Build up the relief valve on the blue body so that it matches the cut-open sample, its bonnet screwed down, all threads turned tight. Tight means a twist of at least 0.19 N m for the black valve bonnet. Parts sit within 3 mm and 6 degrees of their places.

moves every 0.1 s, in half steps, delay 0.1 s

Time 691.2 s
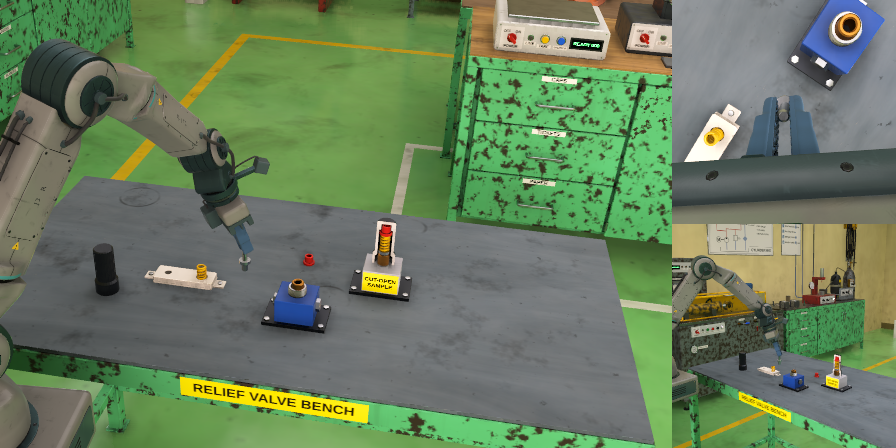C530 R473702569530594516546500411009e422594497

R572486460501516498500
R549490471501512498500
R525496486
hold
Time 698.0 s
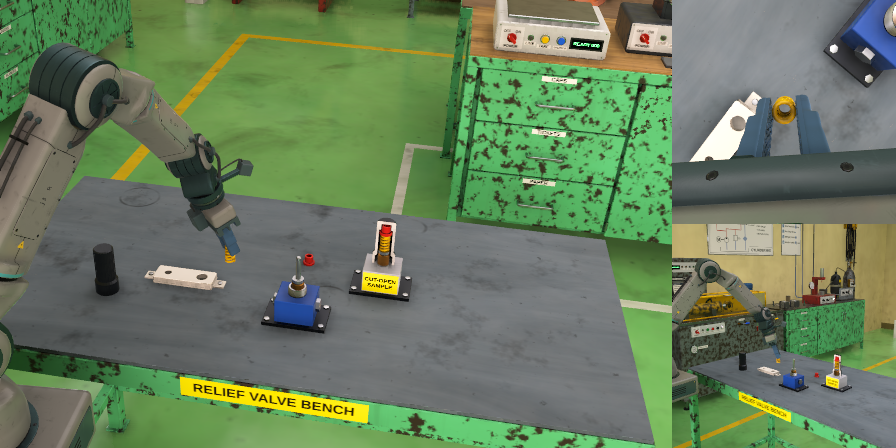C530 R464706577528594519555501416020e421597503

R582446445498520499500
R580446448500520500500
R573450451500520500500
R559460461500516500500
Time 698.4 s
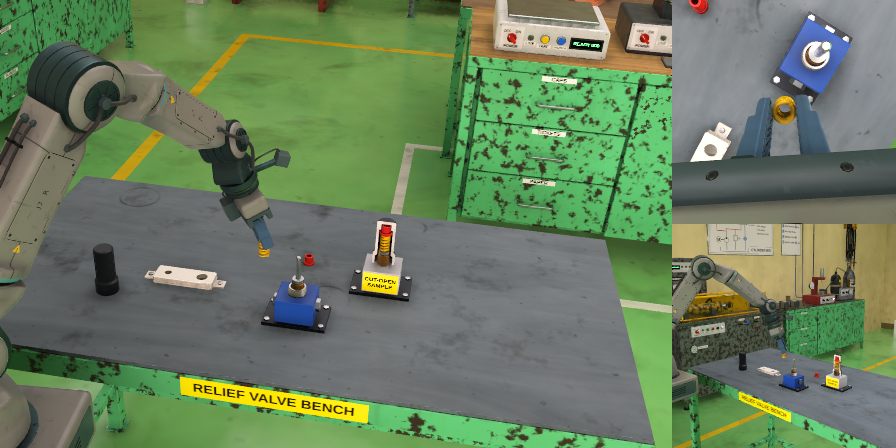C530 R482695566531594515542500409020e424594494

R541472473500510500500
R522486486
R508494496500502500500
hold
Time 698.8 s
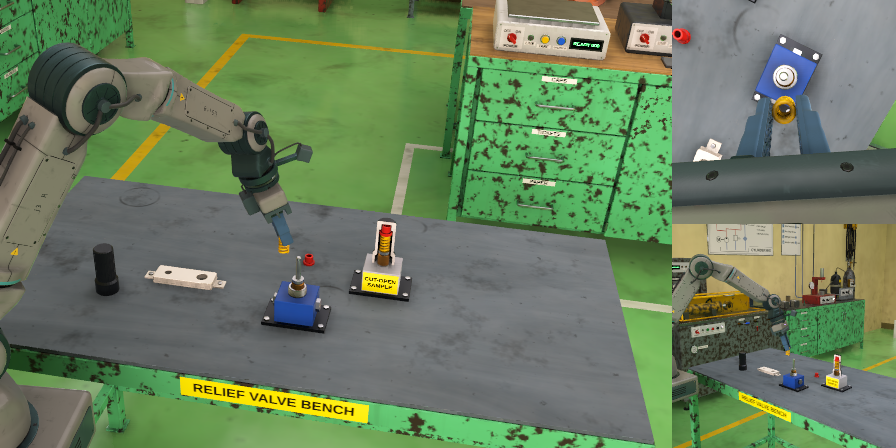C530 R489690561531594513536500407020e425593490

hold
R514504505
R529508511
R535512512
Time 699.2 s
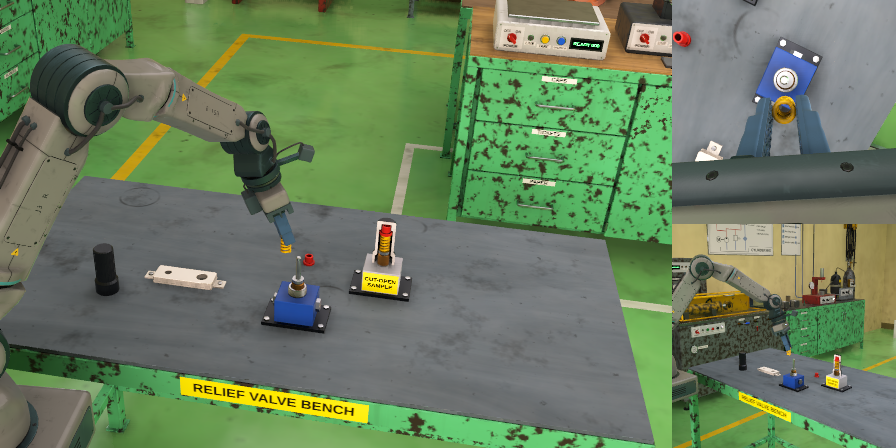C530 R491690561531594512535500406020e426594490

R529514511
R515516506
R506520502
R500528500
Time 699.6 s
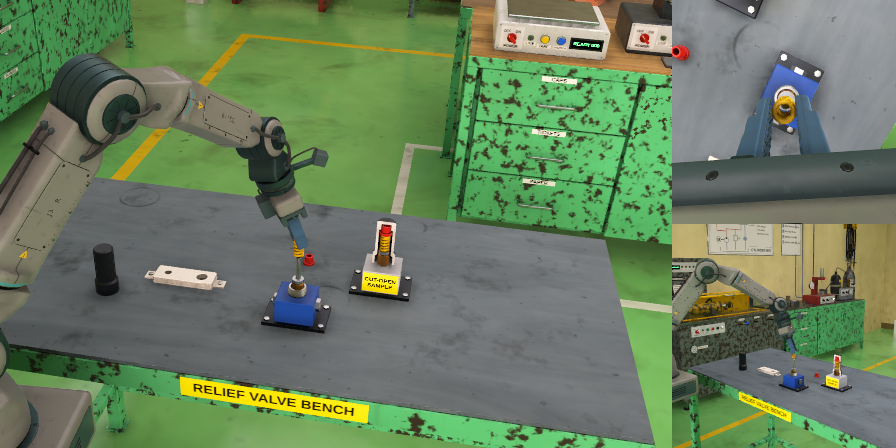C530 R496694563531594512536500407020e431598493

R500536500
R500542500
R500544500
R500536500
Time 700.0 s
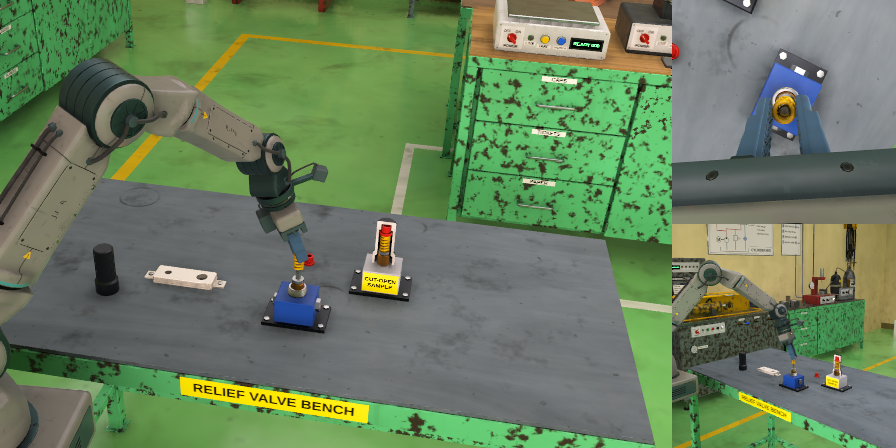C530 R496702563531594512535500407020e433600495

R500526500
R498514499
hold
R500504500498500499500
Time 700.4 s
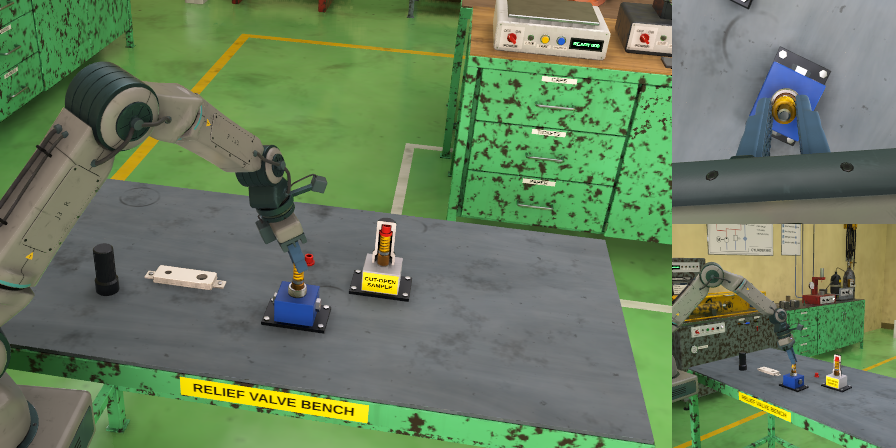C530 R496706563532594513535501406020e434602497

hold
hold
R500504500500500500513
hold
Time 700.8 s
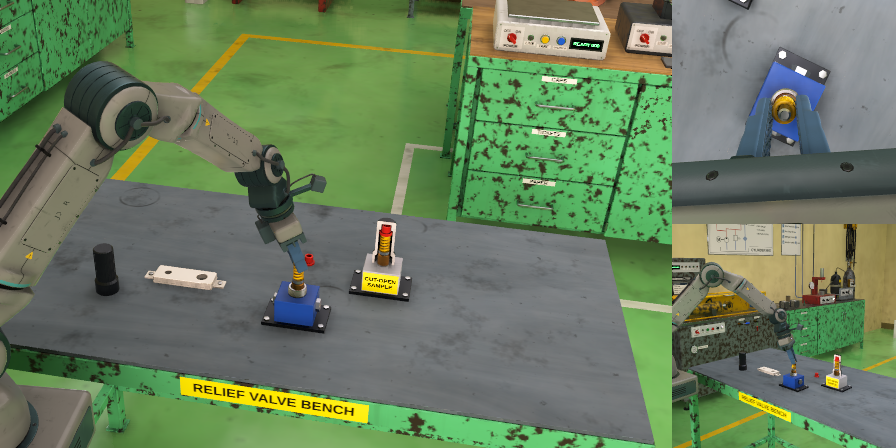C530 R496706563532594512535500406020e434602498

R500502500
hold
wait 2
R500482500
R500462503500500500503
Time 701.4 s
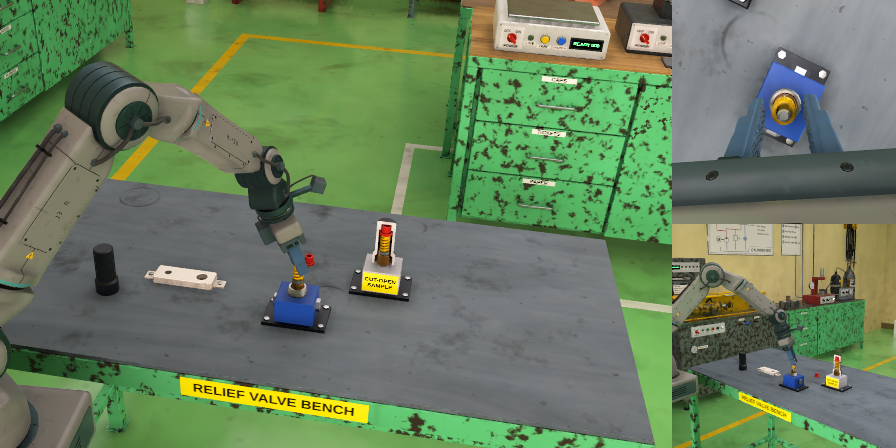C530 R496707563532594512535500406033e434602498

R500444517500498500500
R502444538500496500507
R506468568500494500500
R509498592501492498507
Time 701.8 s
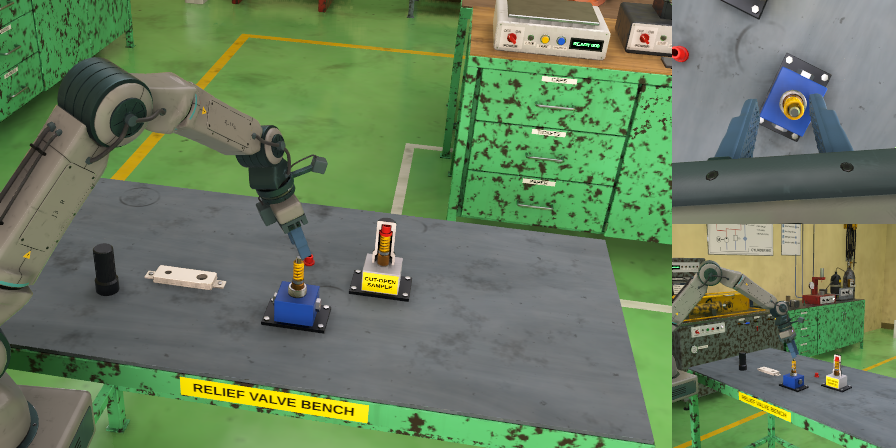C530 R496696567532594513537500407043e432600496

R509520602501490498500
R508528601501490498507
R507536595501490498500
R508544593502490497505
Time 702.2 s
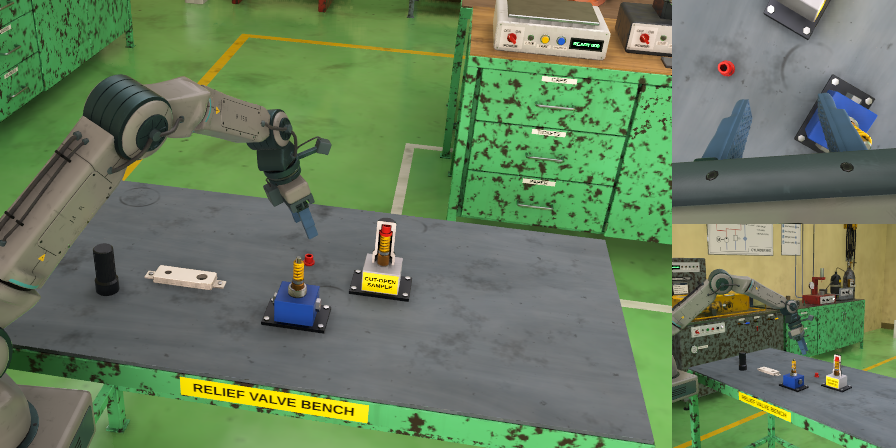C530 R498699590532594515544500410057e438615512

R508556586502490497500
R506566575501492498500
R506576558501494498500
R503578541
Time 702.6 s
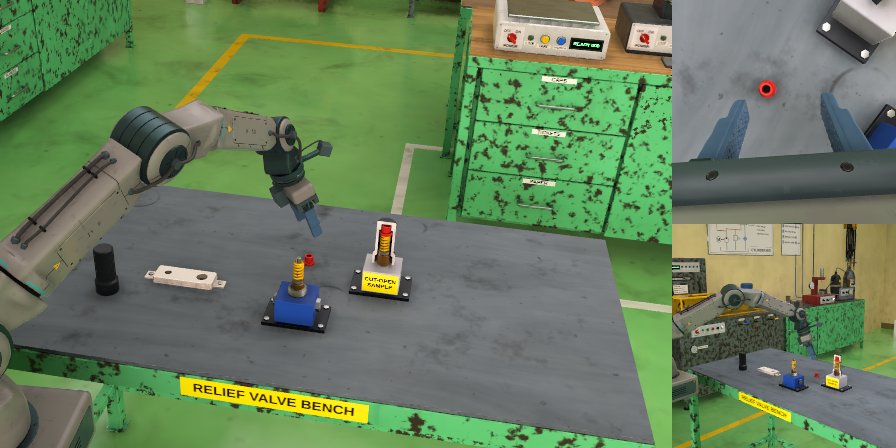C530 R500712607532593518549500413062e441633524

R502566521501498498500
R501548508501498498503
R502524501
hold
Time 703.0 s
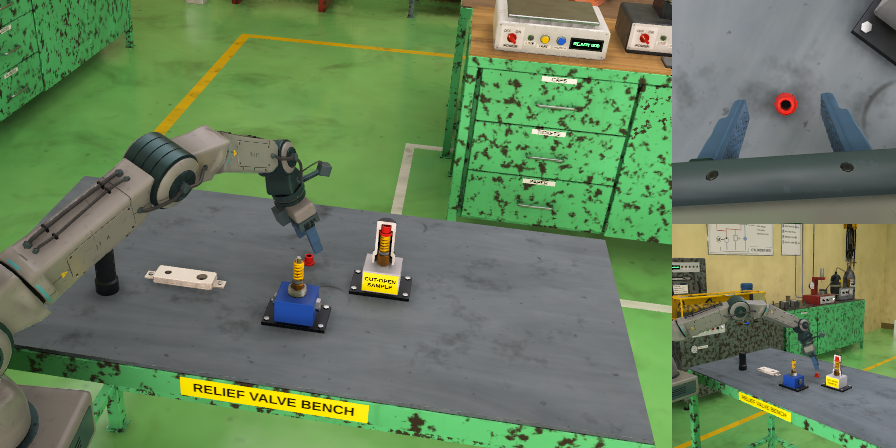C530 R500724611532593518550500414064e442641527

hold
hold
R500500500
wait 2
R500516500500500500479
R501530498500500500477
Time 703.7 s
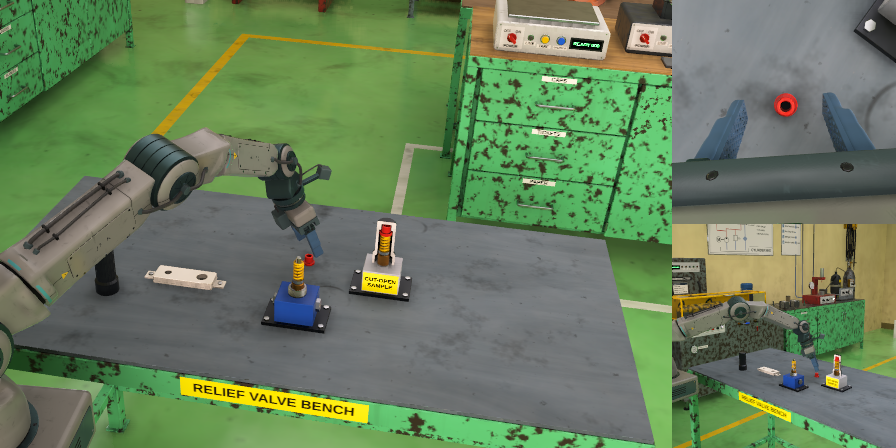C530 R500725611532593519551500414065e442641527

R500538500
R498534499
R498520499
R500506500
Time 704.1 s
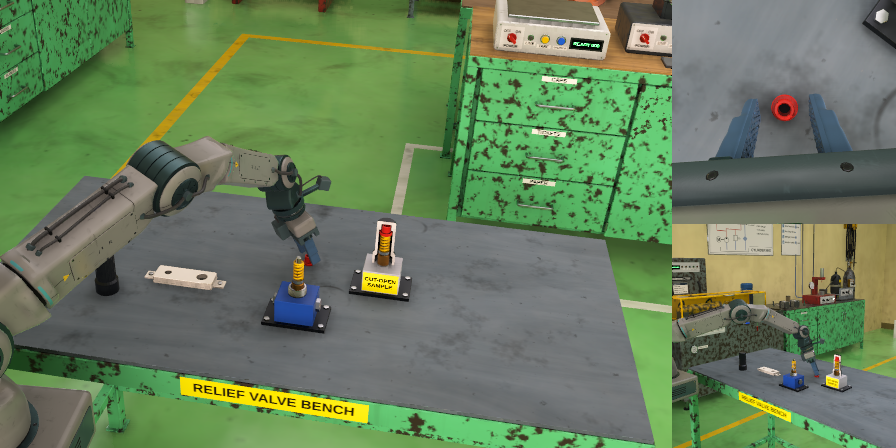C530 R500732611532593519551500414042e442645529

hold
R500500500500500500460
R500500500500500500460
R500500500500500500475
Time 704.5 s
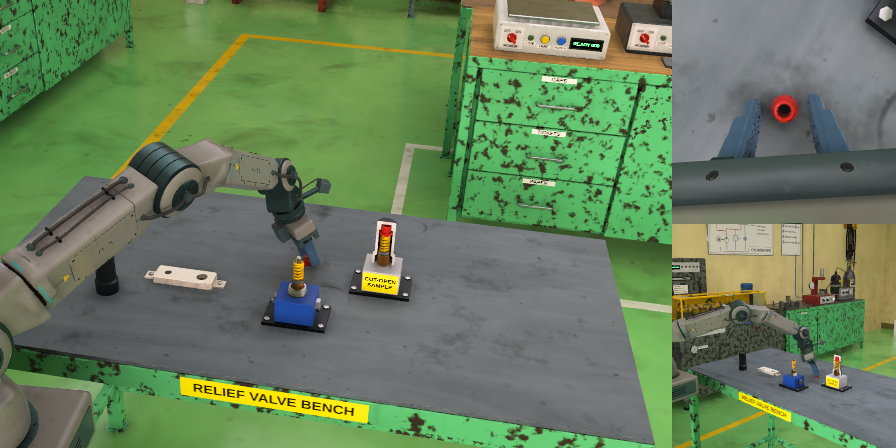C530 R500733611532593519551500414017e442645529

hold
hold
hold
R498482499
R498460499
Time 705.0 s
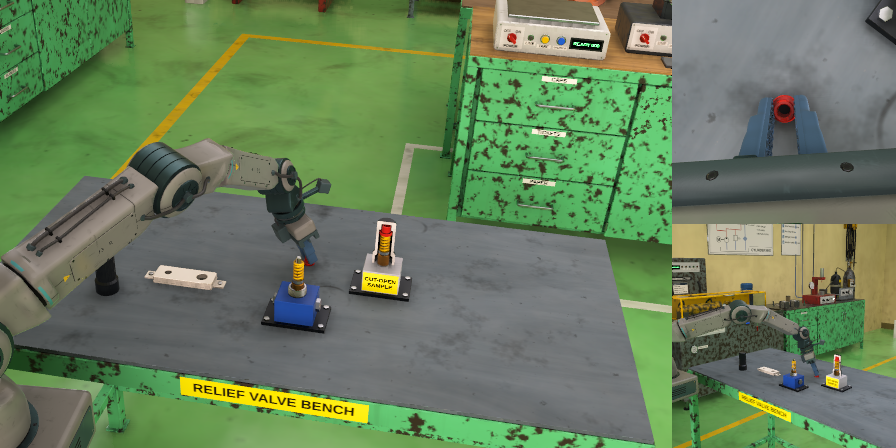C530 R500732611532593519551500414017e442644528

R499432492
R497416481500502500500
R492408463500504500500
R488412448500506500500
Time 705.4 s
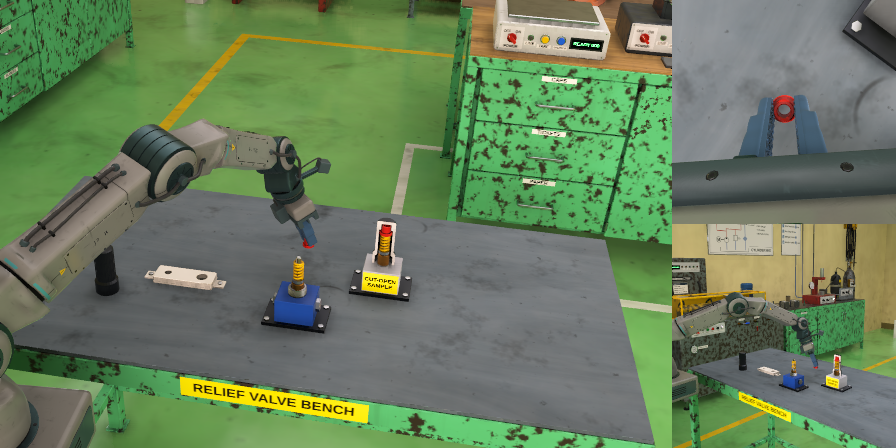C530 R499718608533593519550500413017e441636525

R487422432500508500500
R483434420499508502500
R481446411499508502500
R479454407499508502500
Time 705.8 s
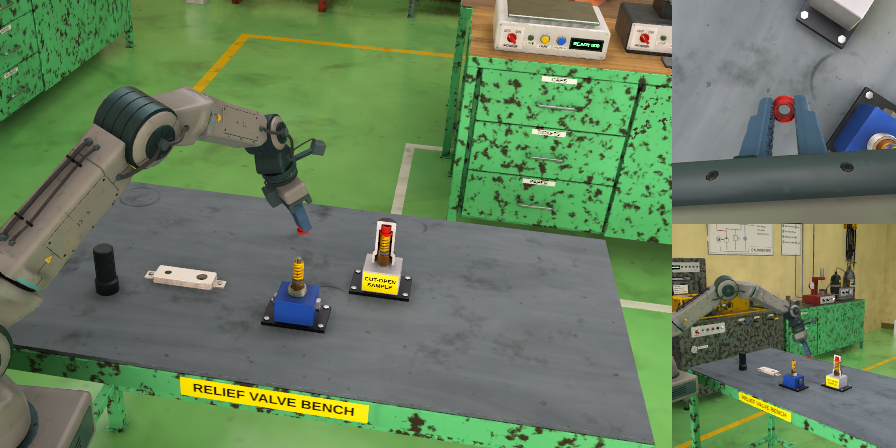C530 R496702593533593517545500411017e437617514

R477460404500510500500
R477464404500510500500
R478470406499508502500
R480478413499508502500
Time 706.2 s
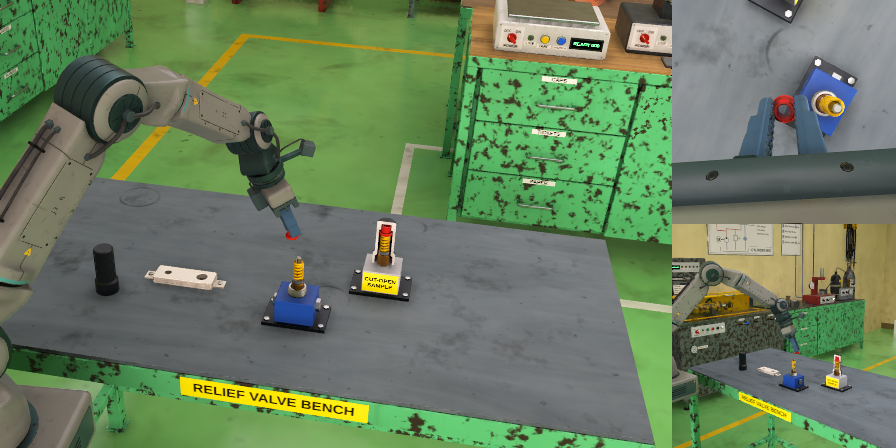C530 R491693571535593515539501408017e428597497

R485496434499506502500
R490512462499504502500
R497514483
hold
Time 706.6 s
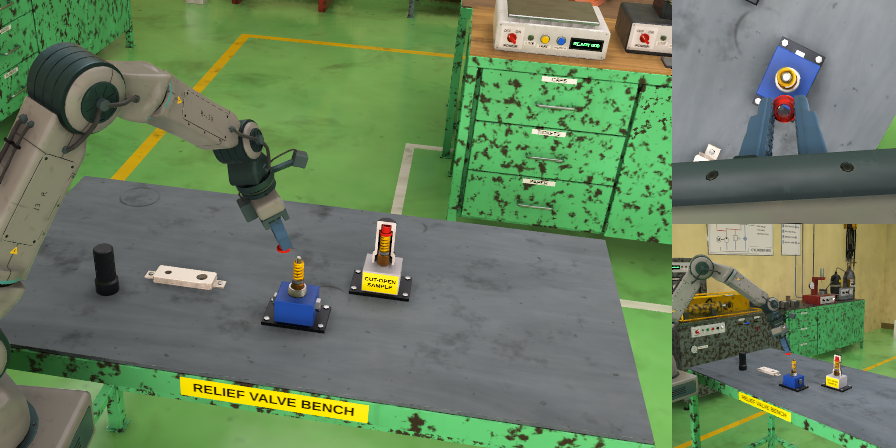C530 R489694561534593514536500407017e425593492

hold
R500500500
R502502501
R517504504
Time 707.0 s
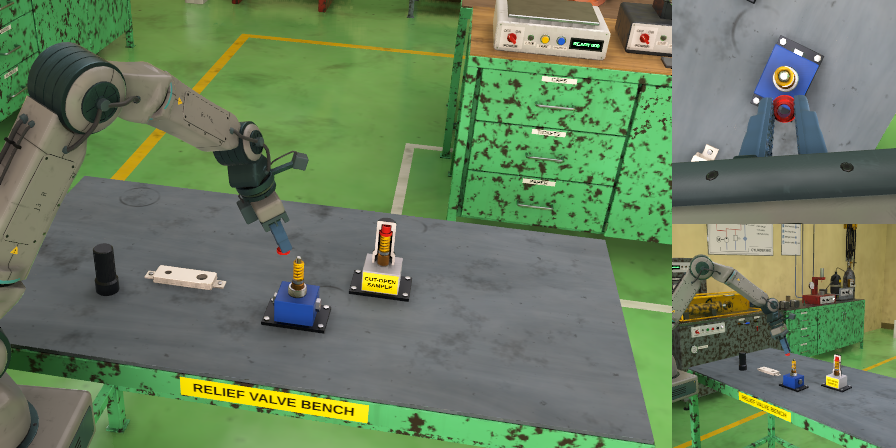C530 R489694561534593513536500407017e425594492

R530506509
R534512511
R529516511501500498500
R515518506
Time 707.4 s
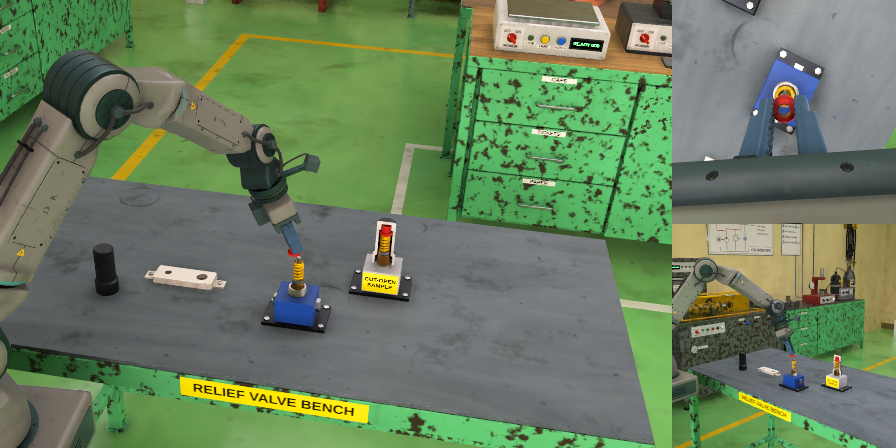C530 R494696563534593513536500407017e429596493

R506518502
R500520500
R498518499
R500512500
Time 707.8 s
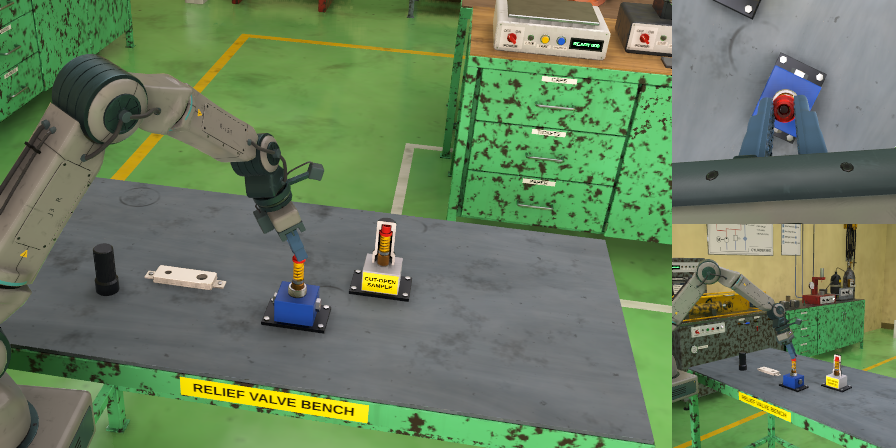C530 R496700563535593514536500407017e431599495

hold
hold
R500506500499500502514
hold
